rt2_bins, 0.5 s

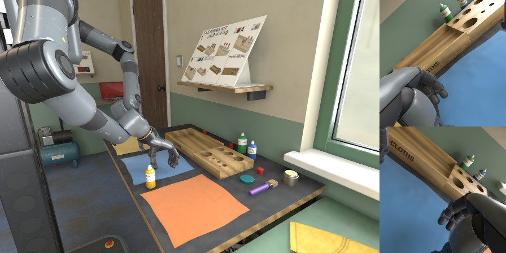R 343 -228 43, 0 0 -100, 100 -7 0, 46, tips 16 16 124, 26 78 125, 6 79 125, -15 79 121. L 363 -43 44, 0 0 -100, -100 7 0, 47, tips 17 -15 123, 26 -78 124, 6 -78 124, -15 -79 121. Camera 37 -895 417, 52 80 -29, 84 -55 -1

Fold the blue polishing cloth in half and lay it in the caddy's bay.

0 128 127 113 130 127 128 131 128 128 128 128 128 128 128 128 128 128 128 128 126 127 112 129 126 128 131 128 128 128 128 128 128 128 128 128 128 128 128
